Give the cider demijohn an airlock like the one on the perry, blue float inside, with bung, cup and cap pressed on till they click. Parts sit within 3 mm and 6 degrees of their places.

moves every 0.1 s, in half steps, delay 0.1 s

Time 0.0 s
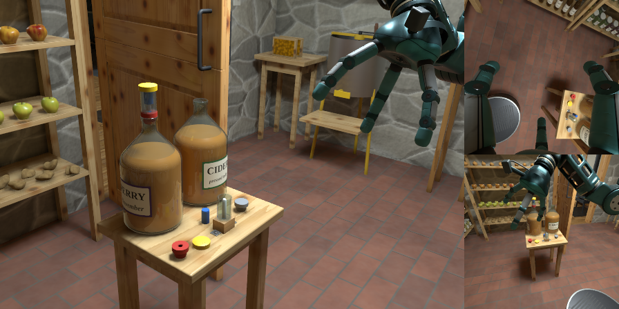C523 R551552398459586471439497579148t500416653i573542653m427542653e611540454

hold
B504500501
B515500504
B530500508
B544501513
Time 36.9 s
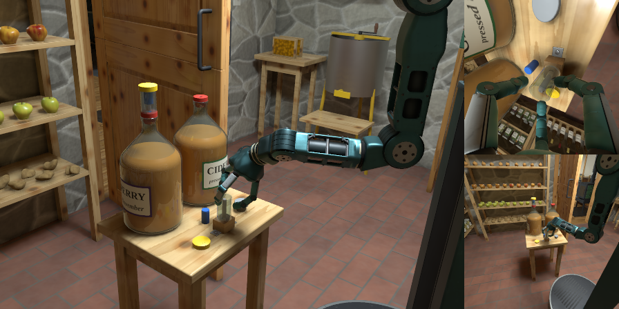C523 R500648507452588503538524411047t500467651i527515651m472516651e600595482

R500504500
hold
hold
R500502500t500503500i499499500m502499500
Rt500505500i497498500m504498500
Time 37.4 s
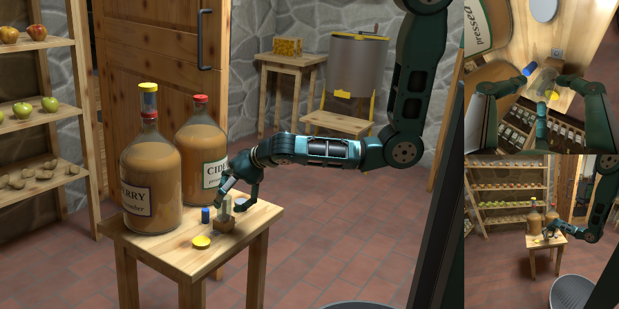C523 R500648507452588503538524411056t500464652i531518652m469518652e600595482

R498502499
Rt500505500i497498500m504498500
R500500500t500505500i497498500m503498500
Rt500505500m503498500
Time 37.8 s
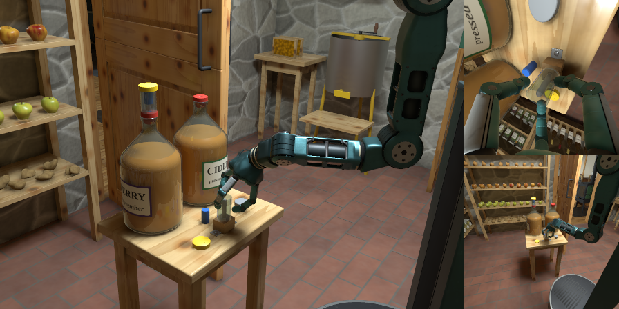C523 R500649506452588503538524411045t500470652i528516652m473515652e599595482

Rt500505500i497498500m503498500
Rt500502500m503498500
Rt500499500i501501501m504498501
Rt500508497i492495497m508495497
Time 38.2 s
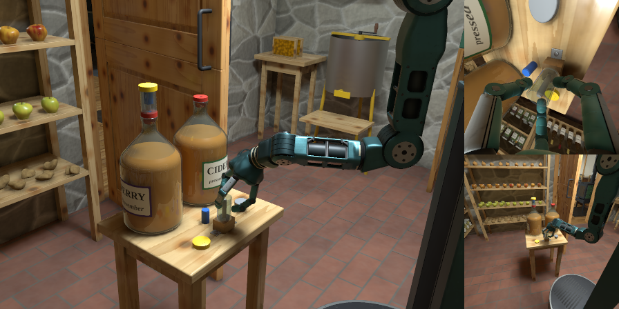C523 R500649507452588503538524411041t500472653i527515652m475514653e600595482

Rt500522490i475485487m525486486
Rt500533482i462478475m536479474
Rt500526487i470482482m529483481
Rm528484482
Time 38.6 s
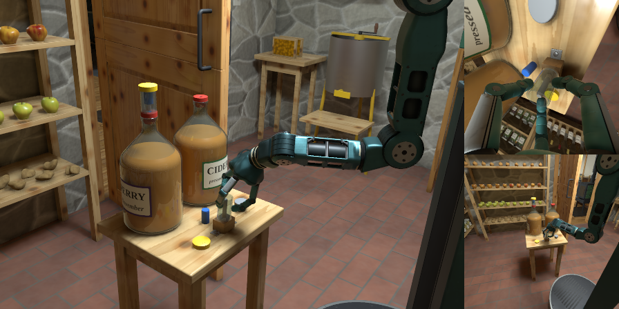C523 R500649506453588503538524411036t500475651i525514651m478513651e600595482

R497496501i470482482
R498484499m528484483
R497468501t500528485i466480478m532482479
R497452501t500531483i463478474m535480475
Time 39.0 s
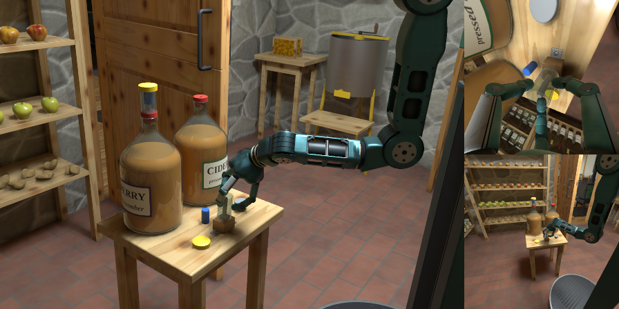C523 R500646506453588503538524411036t500476651i525514651m478513651e600595482

R496438502t500534480i460476469m538478470
R489420510502504501500
R485404521504508500500t500531482i464479474m536479473
R481396531506510499500t500525487i470482481m531482480
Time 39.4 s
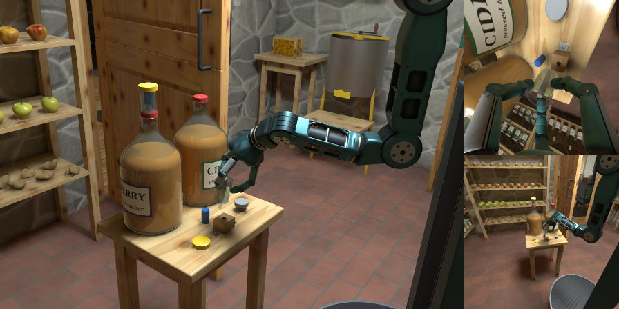C523 R498630509452588505536525410034t500476651i523513651m478513651e597595483

R480394537506512499500i471482481m530482480
R478394540506512499500t500528484i467480477m534480476
R477396542506512499500t500528485i468480478m533481477
R474398545504512500500t500523488i473483483m528483482
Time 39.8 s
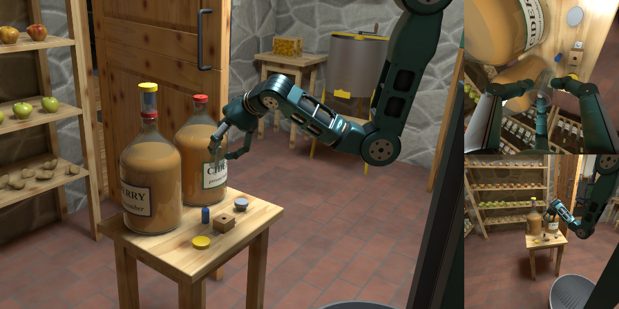C523 R494609517453588513528528408034t500476651i523513651m478513651e583594485

R475398548504512500500i473483483
R476398551503510499500i472483483
R476398551501510498500
R476400554498510499500
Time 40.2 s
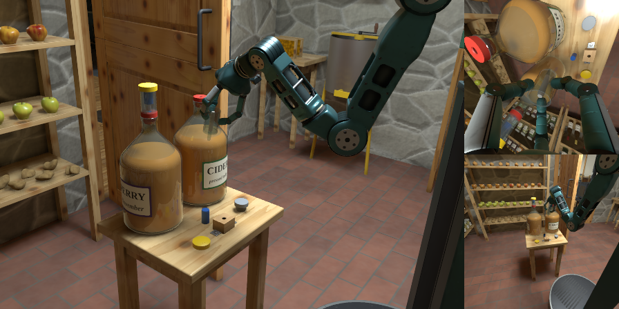C523 R489588527455587518521530407034t500476651i523513651m478513651e565589490

R477402556497510498500
R477406564494508494500
R476414570493508493500
R474428580492508490500
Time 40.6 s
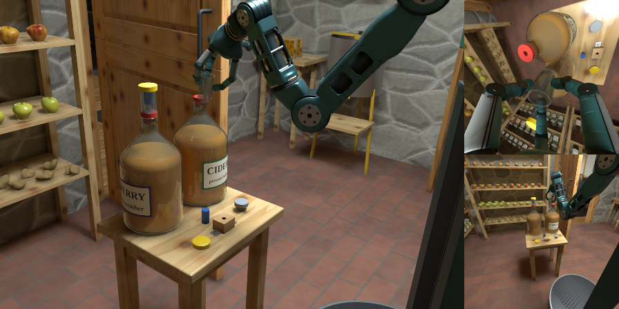C523 R484569540459589517516525405034t500476651i523513651m478513651e546576501

R474446585492506490500
R480482570493504493500
R488516547493502496500t500527486i469481479m532481478
R496524521497502498500t500530483i465479475m535479474
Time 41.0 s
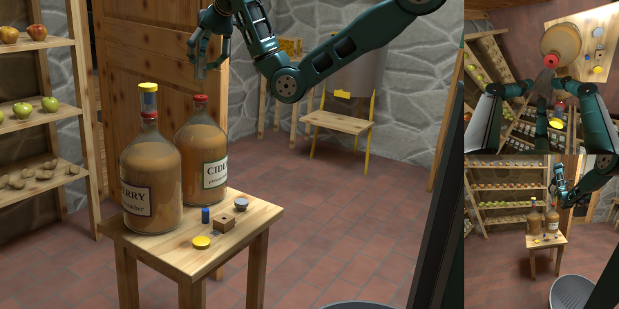C523 R480564554465593512515519403034t500476651i523513651m478513651e539566511

R499512506t500529484i466479476m535479475
Rt500523489i472483483m528483482
Ri473483483m528483482
R500502500i473483483m528483482
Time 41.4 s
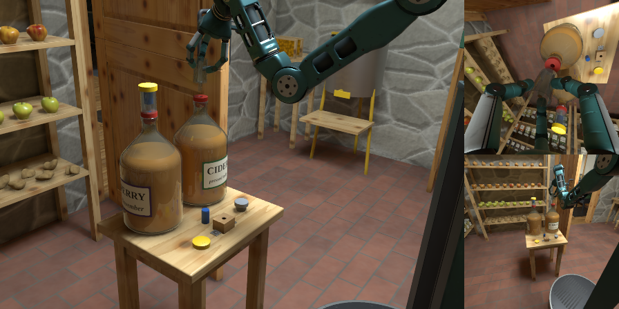C523 R480566554465593513514519403034t500476651i523513651m478513651e540567511

Ri473483483m528483482
R500500500i473483483m528483482
Ri473483483m528483482
R500500500i473483483m528483482
R501508503498500496500i473483483m528482482
R501516506497500493500i473483483m528482482
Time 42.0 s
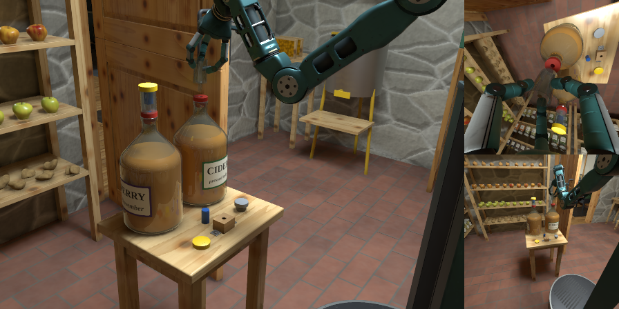C523 R480566555465593513514519403034t500476651i523513651m478513651e540567512

R501516503i473483483m528482482
R500514500499500497500i473483483m528482482
R500518500i473483483m528482482
R500524500i473482483m528482482
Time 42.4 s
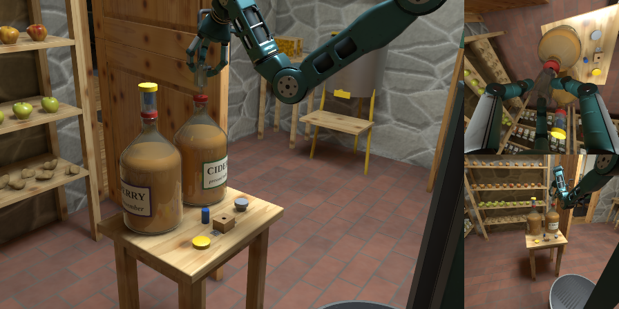C523 R480569555468594511515517403034t500476651i523513651m478513651e540568511

R500528500i473482483m528482482
R500526500i473482483m528482482
R500526500i473482483m528482482
R501528498i473482483m528482482
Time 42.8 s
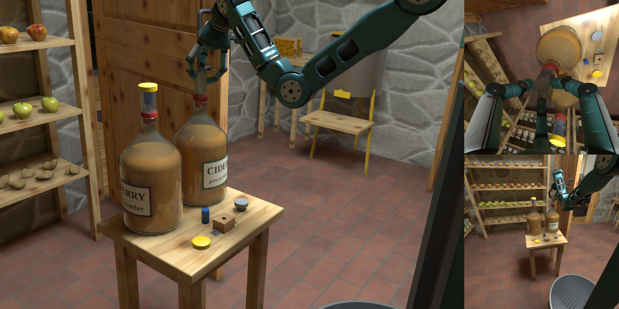C523 R480575555468594511515517403034t500476651i523513651m478513651e543571510

R500528500i473482483m528482482
R500532500t500525487i471481481m530481480
R500532500t500528485i468479478m533479476
Rt500532481i464479473m537478472
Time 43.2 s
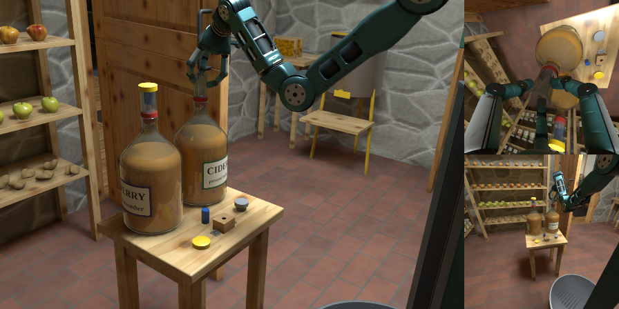C523 R480577555466593512514518403034t500476651i523513650m478513651e544572509

R499530502t500533480i462478472m539478470
hold
hold
R500522500
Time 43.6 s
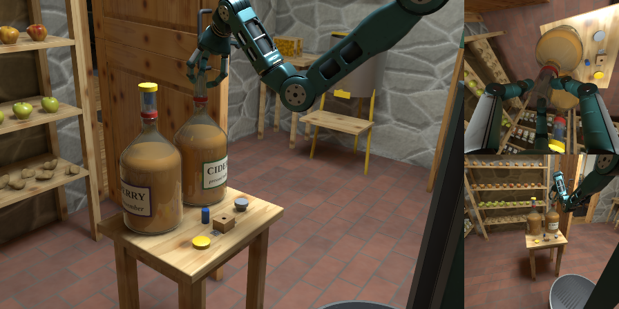C523 R480577555467594512515518403034t500476651i523513650m478513651e544572510

R500514500
R500506500
R500500500498500499500
R500498500
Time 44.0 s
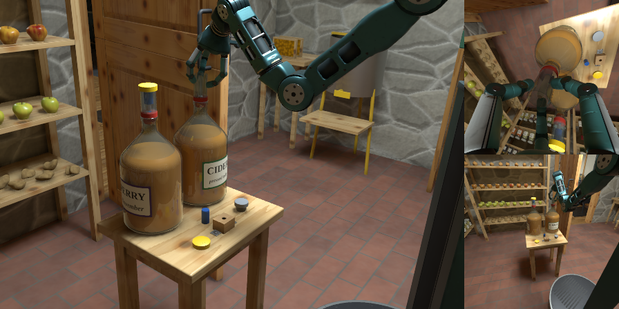C523 R480576555468594511515517403034t500476651i523513651m478513651e543571510

R500496500
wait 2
R501498498t500518492i478487488m522487488
R501500498t500499500i499500500m501500500
Ri501500500m499500500
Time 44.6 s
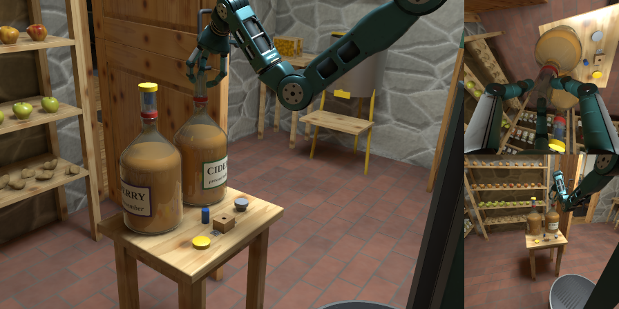C523 R480576555468594511515516402034t500476651i523513651m478513651e543571510

R500500500t500499500i501501500m499500500
Rt500499500i501501500m499500500
Rt500498500i502501500m499501500
Rt500490500i508505500m492505500
Rt500488500i510506500m490506500
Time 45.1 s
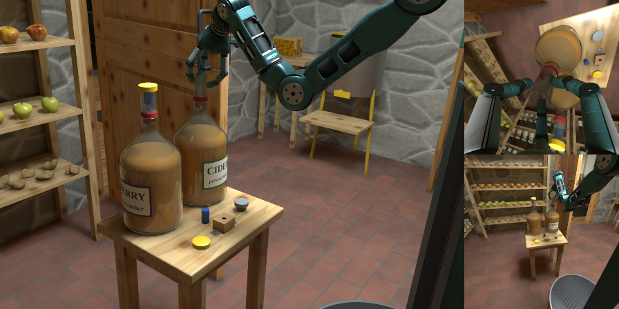C523 R480576555468594511515516402041t500472652i526515652m475514652e543571510

Ri507504501m492505501
Rt500496501
R500496500t500500501i499500501m500500501
R500480500
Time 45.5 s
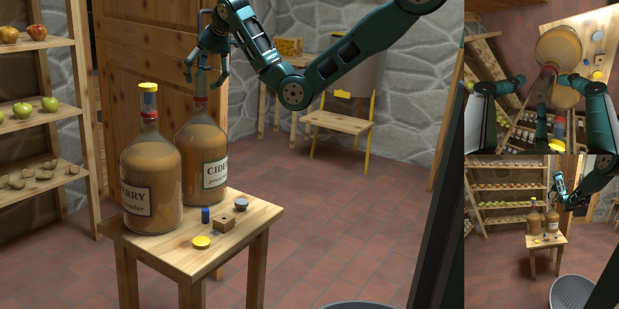C523 R480576555468594511515516402062t500461652i534520652m466520653e543571510

R500462500
R500446500
R505442496500502500500
R521450489501512506500
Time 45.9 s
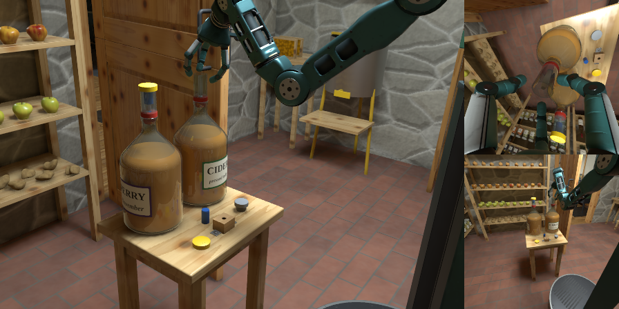C523 R480568555468594511515517402059t500462653i533519653m467519653e539566512

R537472478501524510500
R548508468501530514500
R547538461498532515500
R543564456493534515500
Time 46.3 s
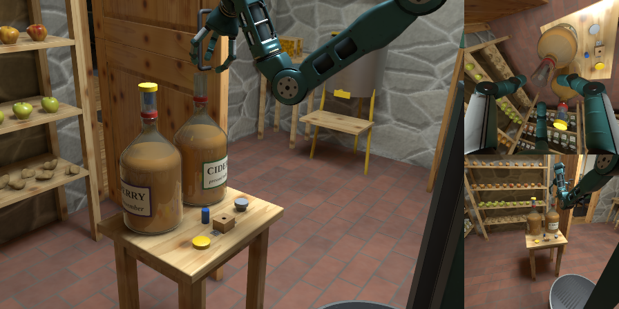C523 R487565550462591517497518402059t500462653i533519653m467519653e543572507

R535576454492534514500
R528588451489534514500
R521596450485532512500
R514600450482528510500
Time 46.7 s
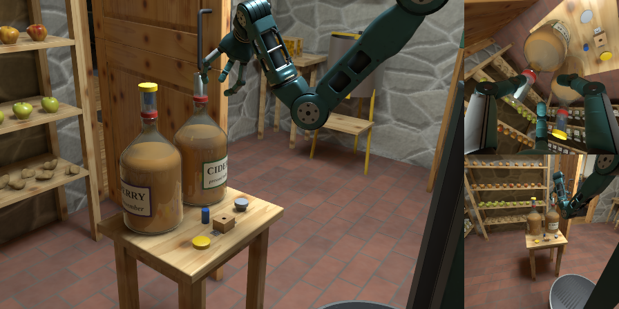C523 R494581541457588521472509404059t500462653i533519653m467519653e555584497

R509602451480526509500
R505602454480526509500
R502602454477526507500
R499602455474526505500
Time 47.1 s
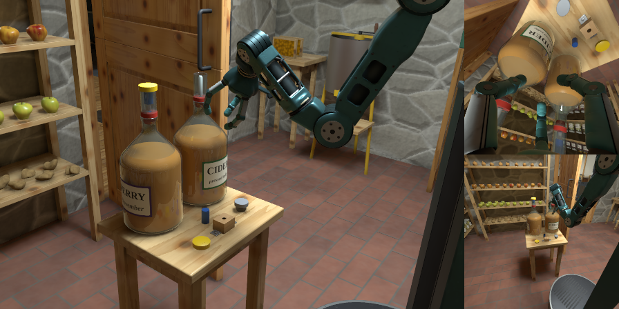C523 R496602531455588518454495411059t500462653i533519653m467519653e566589491

R496598460472524504500
R496592465470522503500
R491582469468522502500
R487572471466520498500
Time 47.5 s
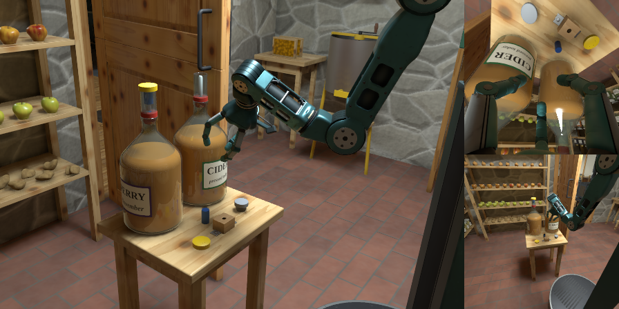C523 R495621523455589508441477423059t500462653i533519653m467519653e570591490

R482564475466518498500
R479556480466518498500
R475552483464516497500
R473548486464516497500
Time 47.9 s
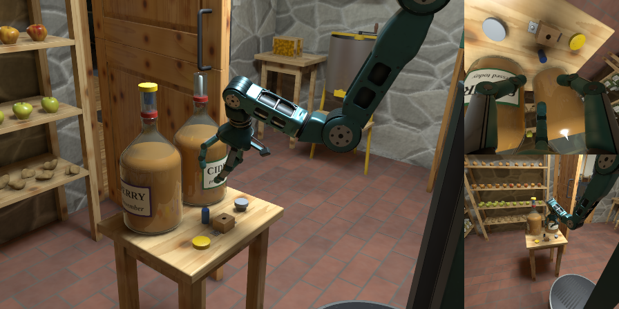C523 R492635517457590492431461439059t500462653i533519653m467519653e565589493

R475548487467514496500
R480550490473512498500
R487548494482508498500
R495532497
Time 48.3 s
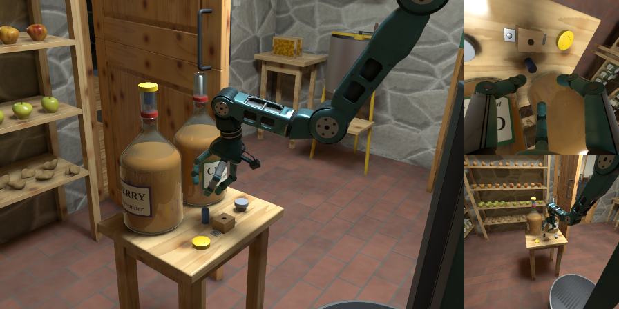C523 R487645514457587477425452456059t500462653i533519653m467519653e560586497

R498514499497502501500
hold
hold
hold
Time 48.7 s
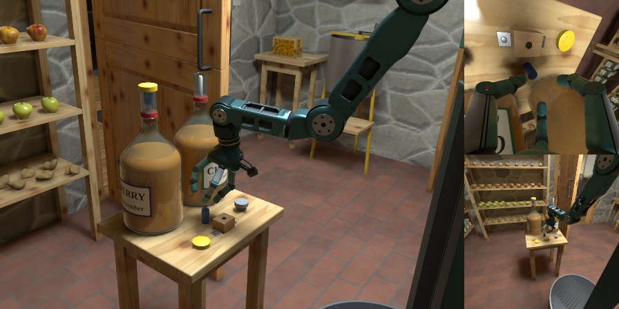C523 R486648514457587476424450458059t500462653i533519653m467519653e559585497

R501524498t500504500i497498500m504498500
R502548497502498501500t500506500i495497500m505497500
R502560497m505497500
R500554500t500506500i495497500m505497500
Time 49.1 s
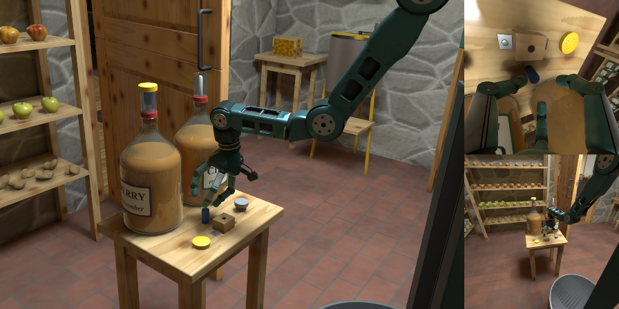C523 R487654514457587476425450457051t500466653i530517653m471517653e559585497

R499536502t500504499i495497499m505497499
R499516502t500515495i482489492m519489492
Rt500504499i496497498m505497498
Rt500498501i502501501m497502501
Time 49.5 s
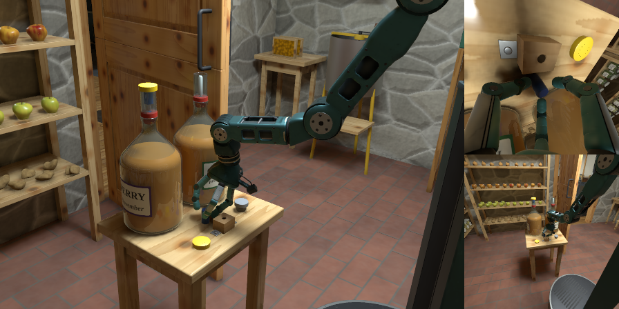C523 R486660514457587476425450457027t500477650i518511649m482510649e558585498

Ri508505504
hold
R500502500
hold
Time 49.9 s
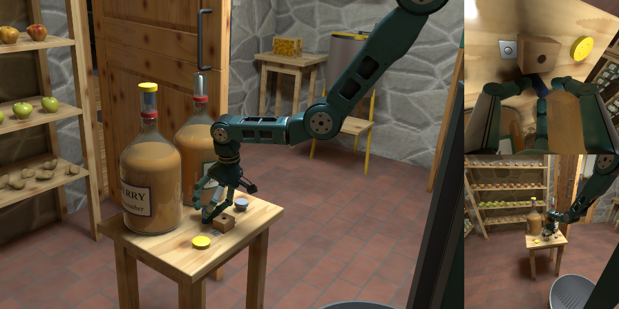C523 R487660514457587476425450457040t500472652i525514652m476514652e558585497

R500500500
Rt500502500i498499500m502499500
Rt500505500i496498500m504498500
hold
Rt500505500i496498500m504498500
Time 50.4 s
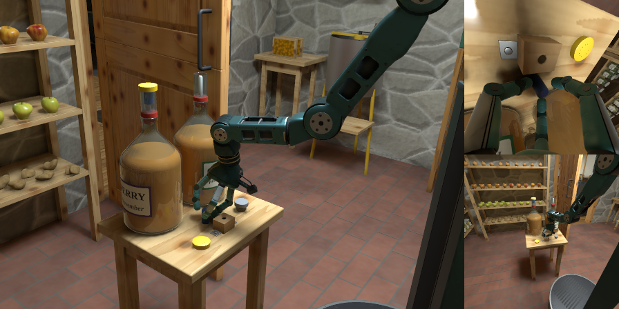C523 R487661514457587476425450457035t500475652i523513652m477513652e558585497

Rt500505500i496498500m504498500
Ri496498500m504498500
Rt500505500i496498500m504498500
Rt500505500i496498500m504498500
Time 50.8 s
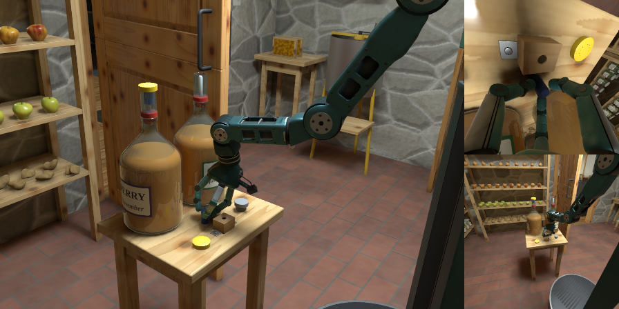C523 R487661514457587476425450457025t500480652i518511652m482511652e558585497

Ri496498500m504498500
Rt500501499i498499499m501499499
Rt500513493i482490490m518490490
Rt500526484i468482475m532481475
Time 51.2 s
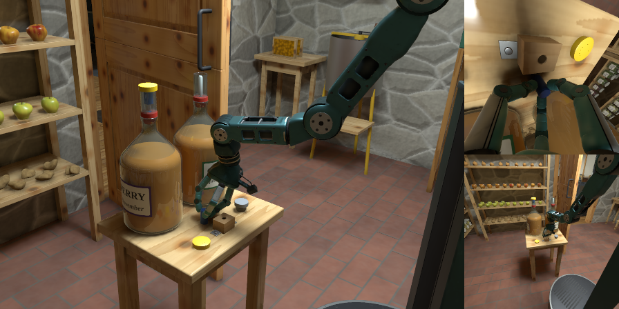C523 R487660514457587476425450457021t500483652i517510653m483510653e558585497

Rt500533477i461477463m540477463
Rt500530478i462478465m539477464
Rt500529479i463479467
Rt500529480
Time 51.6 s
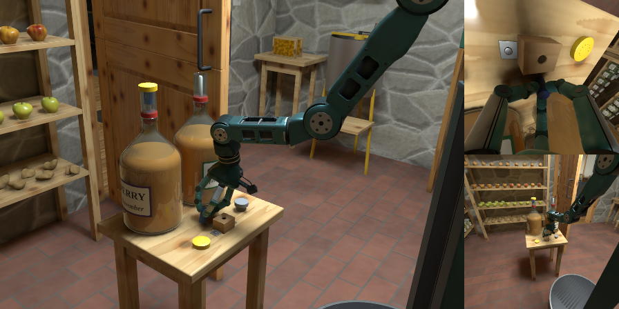C523 R487661514457587476425450457015t500487650i513508650m484509651e558585497

hold
R500496500i463480468
R500482500
R501462498503498499500
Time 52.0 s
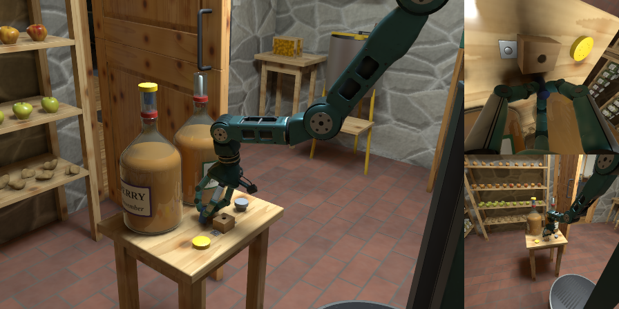C523 R487659514457587476425450457015t500487650i513508650m484509651e558585497

R502440497512492500500
R501426494521486501500
R501424494527484502500
R501424494531482503500t500528481i463480468m540477464
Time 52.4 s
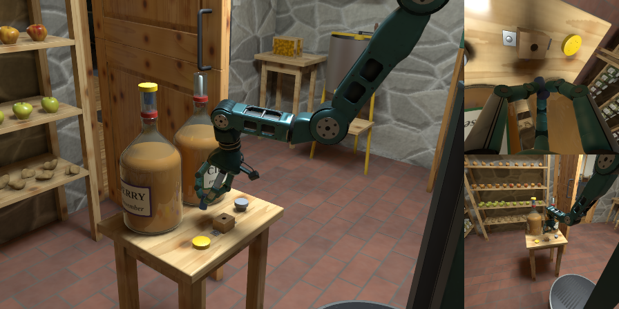C523 R487645513458589484429456445015t500487650i513508650m484509651e562587494

R500424496533480504500i463480468
R497422498533480504500i463480468
R494418501532480505500i463481468m540477463
R490412505530478504500i463481468
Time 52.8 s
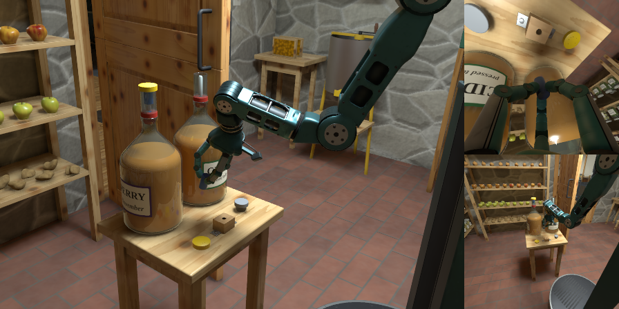C523 R487629513456590498439469427015t500487650i513508650m484509651e564589489

R485408509530476504500i463481468
R477404514529474502500i463481468
R474402519527474498500i463481468
R469400523525472497500i463481468
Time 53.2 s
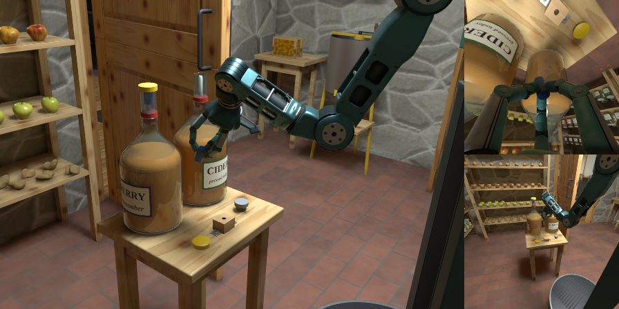C523 R483610516454589508454484413015t500487650i513508650m484509651e559586488

R466402528522470495500i463481468
R465404535520470491500i463481468
R464406539516468489500i463482468
R465410542513466490500t499528481i463482468
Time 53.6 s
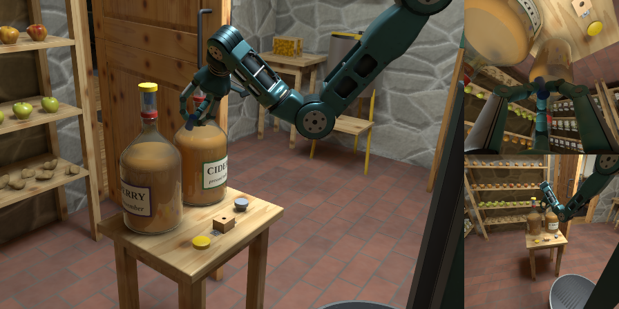C523 R476590523457590511473499404015t500487650i513508650m484509651e547579491

R467418546510466487500t499528481i462482468
R471426548507466485500t499528481i462482468
R474432550503466483500t499528481i462482468
R480438551499466483500t499528481i462482468m540477462
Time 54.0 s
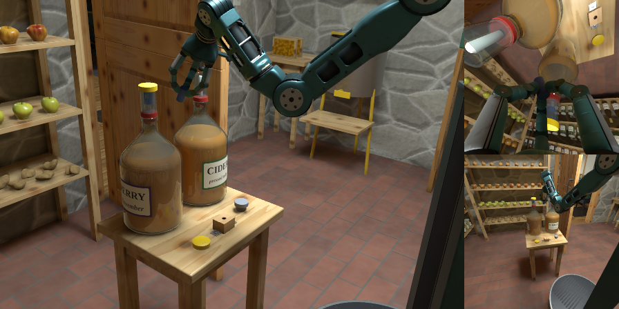C523 R469574532465593506498506400015t500487650i513508650m484509651e535567499

R489446552497468482500t499528481i462482468
R496452552494470480500t499528481i462482468
R503458549492472479500t499528481i462482468
R509462546490472478500t499528481i462482468
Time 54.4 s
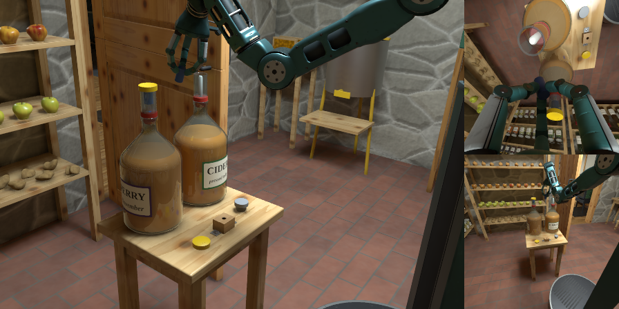C523 R469564542479598496520500402015t500487650i513508650m484509651e528554510

R518468544489472477500t499528482i462482469
R525472543486474477500t499527482i462483469
R530476542483476478500t499528481i462483468m541477461
R533482539482476480500t499528481i462483468m541477461
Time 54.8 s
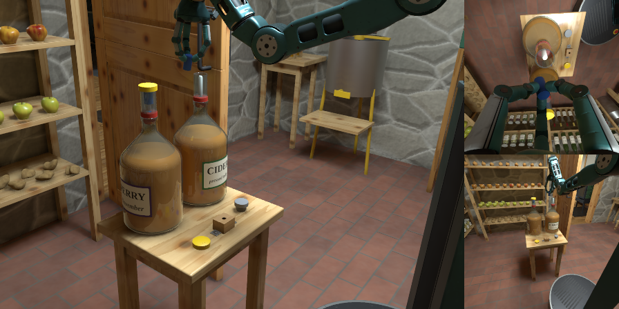C523 R474559551497599484537486408015t500487650i513508650m485509651e526542520

R532498532484478483500t499528481i462483468m541477461
R529514522487484487500t499528481i462483469m541477461
R518516513492490490500t499528482i462483469m541477461
R507508504t499527482i462483469m541477461
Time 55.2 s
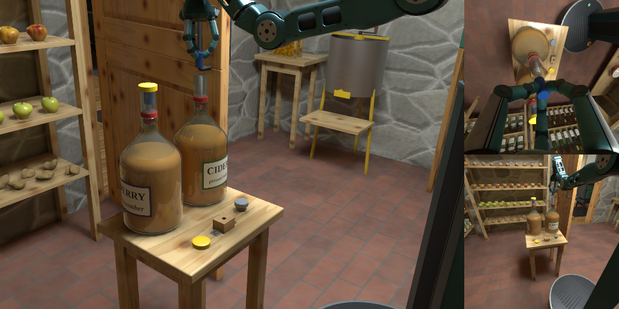C523 R480560556510596475546473415015t500487650i513508650m485509651e528537526

R500502500500500500500t499527482i462483469m541477461
R501502498t499527482i462483469
R500502500t499527481i462483469m541477460
Rt499527482i462483469m541477460
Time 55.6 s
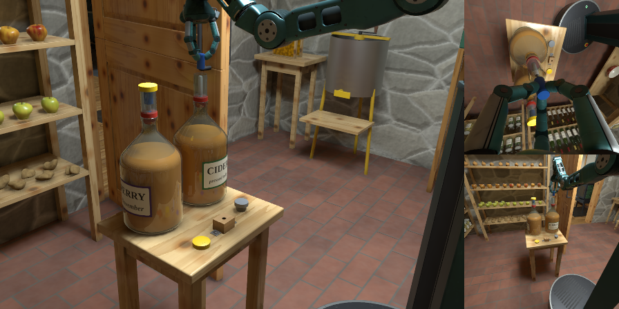C523 R480560556510596475546473415015t500487650i513508650m485509651e528537526

Rt499527482i462483469
Rt499527482i462483469m540478461
Rt499527482i462483469m540478462
R499506497502500501500t499527482i462483469m540478462
R499514497504500500500t499527482i462484469m540478462
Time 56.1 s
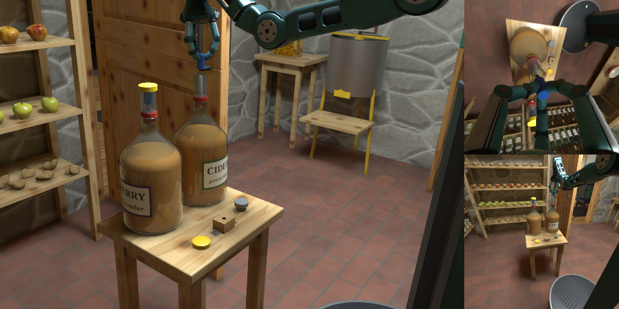C523 R480560556510596475546473415015t500487650i513508650m485509651e528538526

R499520497t499527482i462484469m540478462
R500520500t499527482i462484470m540478462
R500518500t499527482i462484470m540478462
R500518500t499527482i462484469m540478461
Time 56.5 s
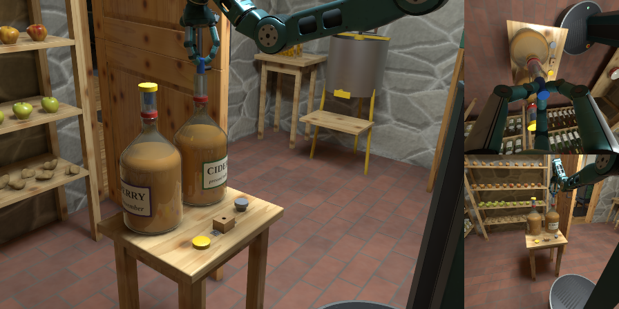C523 R480564556510597477546475415015t500487650i514508650m485509651e529541525

R500518500t499527482i462484469m540478461
R500518500t499527482i462484469m540478461
Rt499527482i462484469m540478462
R500504500t499527482i462484469m540478462
